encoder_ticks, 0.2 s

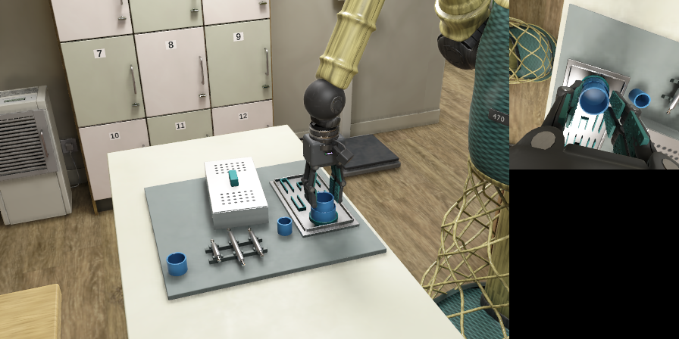R joints 147 -10 7 117 10 -29 -72, 643 -108 87, 0 0 -100, 96 -27 0, 48. Torso joints 625. Base. Camera 1325 762 763, -44 -76 -48, -85 52 -4
3718,1935,2125,3381,2159,1717,1232,48,625,0,0,2048

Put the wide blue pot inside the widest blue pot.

3705,1935,2125,3381,2158,1731,1233,46,625,0,0,2048
